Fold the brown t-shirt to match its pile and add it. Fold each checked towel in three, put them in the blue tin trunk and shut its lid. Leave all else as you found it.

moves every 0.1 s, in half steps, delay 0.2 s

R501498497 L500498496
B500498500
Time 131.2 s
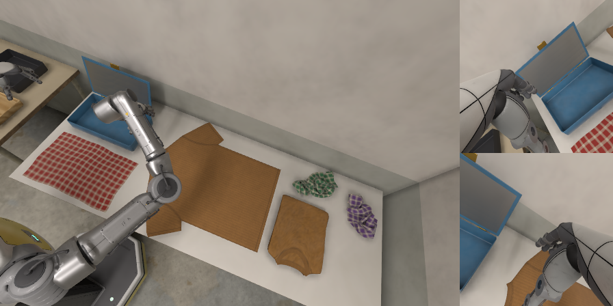C561 R427713401500600500547500588104t509490633i525612635m507613635r489613631e469687313 L312696418500600500453500412104t509510633i525388635m506387635r489387631e227687364

B500493501
B501486502
B502478503
B502471503
B502464504
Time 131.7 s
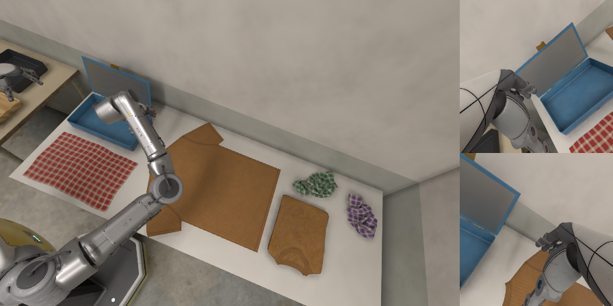C561 R429713400501600500547500588104t509490633i525612635m507613635r489613631e472687312 L314696417500600500453500412104t509510633i525388635m506387635r489387631e230686362

L503496496 B503458505
B504452506
B504446506
B504441506
B505437507
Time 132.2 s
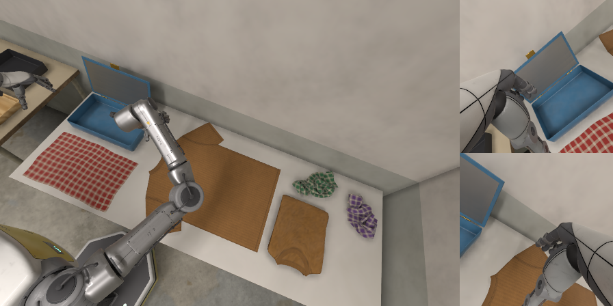C561 R445713393500600500546500589104t509490633i525612635m507613635r489613631e489687306 L329696408500600500455500411104t509510633i525388635m506387635r489387631e246686352

B505434508
B505431508
B505429508
B505427508
B505427508
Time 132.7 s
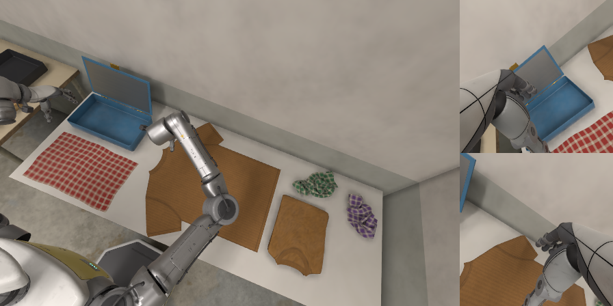C561 R475713381500600500543500590104t509490633i525612635m507613635r489613631e519687297 L360696393500600500457500410104t509510633i525388635m506387635r489387631e275686336

B506427508
B506427509
B505428509
B505431508
B505434507
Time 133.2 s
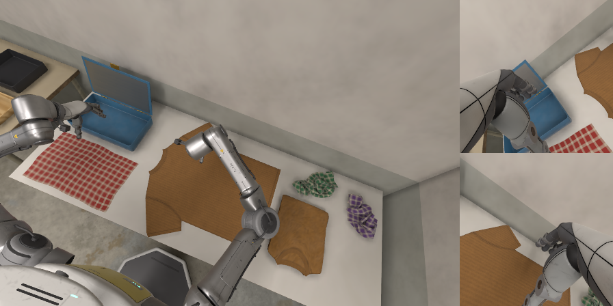C561 R504713371500600500540500592104t509490633i525612635m507613635r489613631e553686287 L388696380500600500460500408104t509510633i525388635m506387635r489387631e308687319

B505438507
B504442507
B504447506
B503452505
B503458505
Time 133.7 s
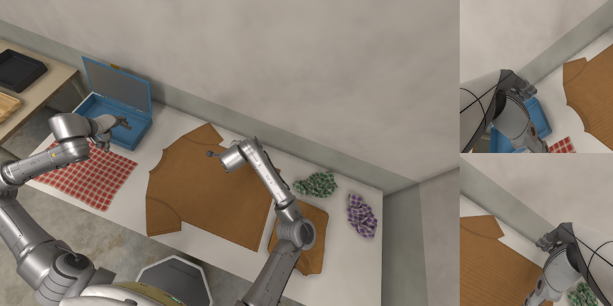C561 R535713361500600500537500593104t509490633i525612635m507613635r489613631e583686279 L419696366500600500463500407104t509510633i525388635m506387635r489387631e338687304

B502465504
B502472503
B502479503
B501486502
B500493501
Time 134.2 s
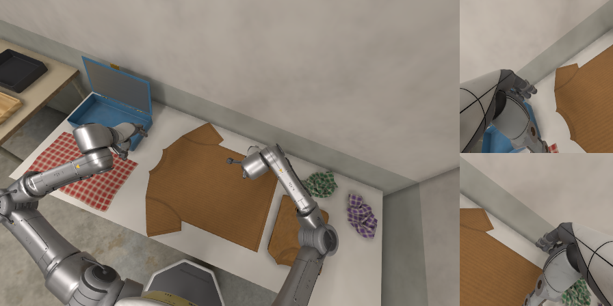C561 R551713356500600500536500593104t509490633i525612635m507613635r489613631e602686275 L435696359500600500464500407104t509510633i525388635m506387635r489387631e356687295

hold
hold
hold
hold
hold
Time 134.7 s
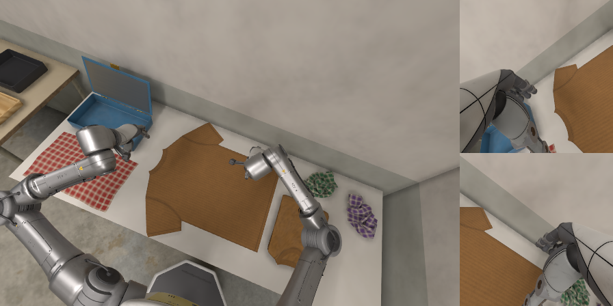C561 R552713355500600500536500593104t509490633i525612635m507613635r489613631e606686274 L436696358500600500464500407104t509510633i525388635m506387635r489387631e360687293

hold
hold
hold
hold
R500500496
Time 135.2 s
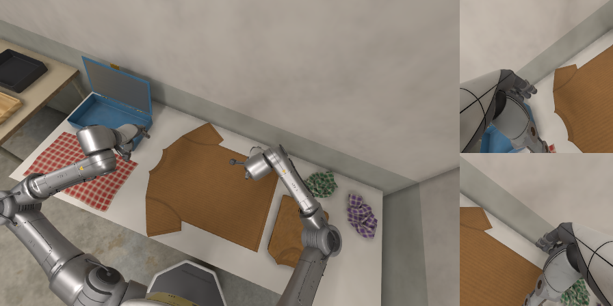C561 R553713355500600500536500593104t509490633i525612635m507613635r489613631e606686274 L437696358500600500464500407104t509510633i525388635m506387635r489387631e360687294

R500506491497498504500
R494516485495494507500
R488526477492490511500e511518490
R483534466490486516500e515520485
R478540457487484523500e520532478
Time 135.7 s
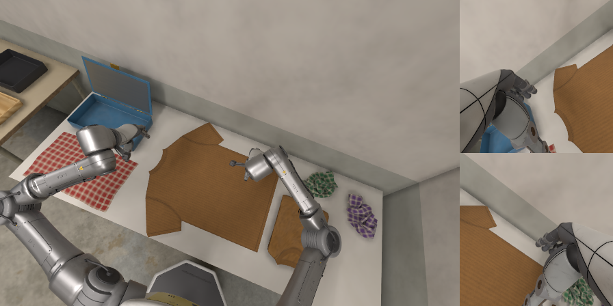C561 R551716353497600497533504594104t509490633i525612635m507613635r489613631e606688273 L437696358500600500464500407104t509510633i525388635m506387635r489387631e360687294

R471546448485482528500e521538476
R465550437483480532500e526542468
R461548425479478538500e528546463
R456542415478478545500e531552455
R454534407476480553500e533556447
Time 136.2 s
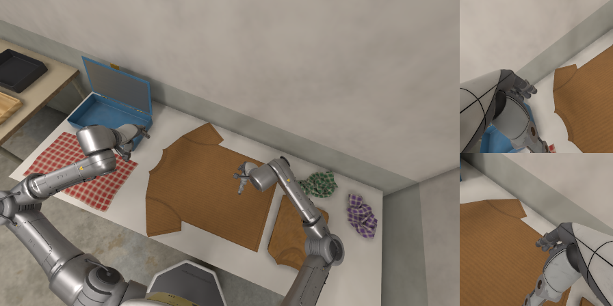C561 R543728340476595482514522597104t509490633i525612635m507613635r489613631e612696267 L437696358500600500464500407104t509510633i525388635m506387635r489387631e360687294

R454520402474484558500e534558440
R456502401473488566500e531560434
R458478407472496573500e529558431
R464450422471506578500e528556427
R475422443466518583500e523550427
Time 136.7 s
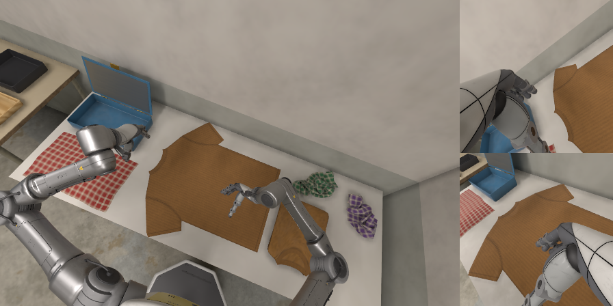C561 R528732314438566458483541589104t509490633i525612635m507613635r489613631e621709253 L437696358500600500464500407104t509510633i525388635m506387635r489387631e359687294

R490392472461528590500e518546430
R513364503452540595500e514540436
R543348534439548599500e511536443
R577346562427552603500e507532449
R612362582417552608500e504528455
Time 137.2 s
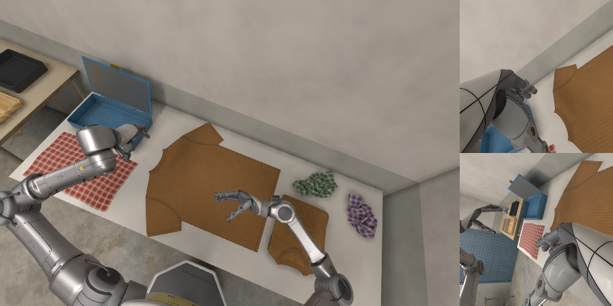C561 R524702307406488469467551580104t509490633i525612635m506613635r489613631e627720235 L437696358500600500464500407104t509510633i525388635m506387635r489387631e359687294

R637394591407548611500e502526461
R652438590399540613500e500524464
R652488581397534614500e498524465
R641540564395530611500e499520467
R615586544394526604500e498522470
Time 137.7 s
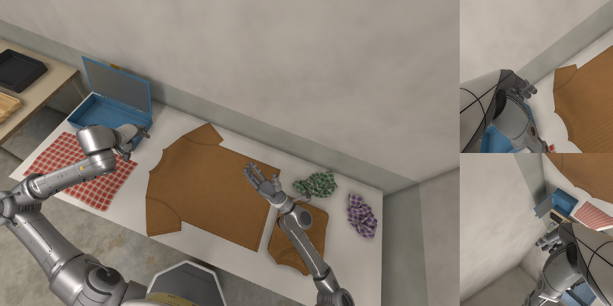C561 R559672333461421547438561549104t509490633i525612635m506613635r489613631e630725223 L437696358500600500464500407104t509510633i525388635m506387635r489387631e360687294

R589614519394524600500e497520472
R557636493396520594500e497516472
R526646464397518585500e500512473
R500642439401514574500e501508475
R480630418405512565500e501506477
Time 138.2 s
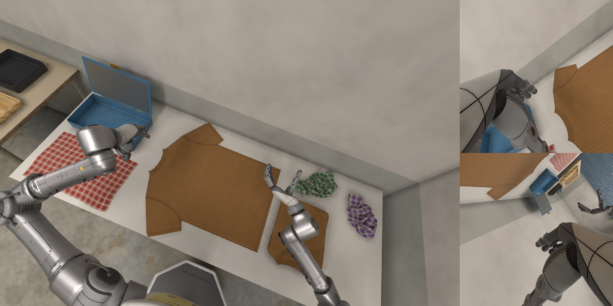C561 R586702342524494597405520524104t509490633i525612635m506613635r489613631e630729214 L437696358500600500464500407104t509510633i525388635m506387635r489387631e360687294

R467616402409512554500e502502481
R462600391413508545500e502500483
R459582386419506535500e502500483
R460564383426504527500e502500486
R464548388434502521500e501500488
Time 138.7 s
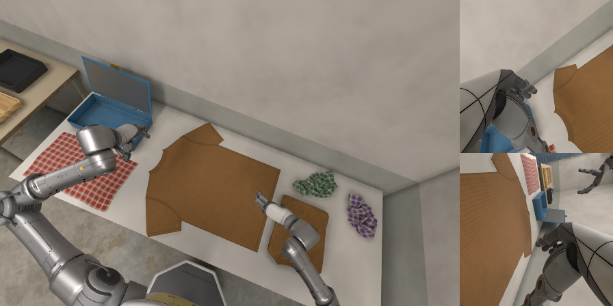C561 R578738316514576563405492531104t509490633i525612635m506613635r489613631e630732206 L437696358500600500464500407104t509510633i525388635m506387635r489387631e360687294

R471536396440502515500e503498492
R477524408449500511500e502498495
R483516423458498506500e501498497
R488510441468498503500e500500500
R493506456477500503500
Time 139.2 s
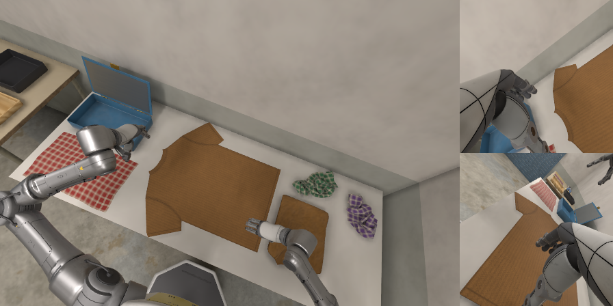C561 R569750287501599515407496536104t509490633i525612635m506613635r489613631e630732201 L437696358500600500464500407104t509510633i525388635m506387635r489387631e360687294

R495502473486500503500
R500500487e499500503
R500498496e497504506
hold
hold
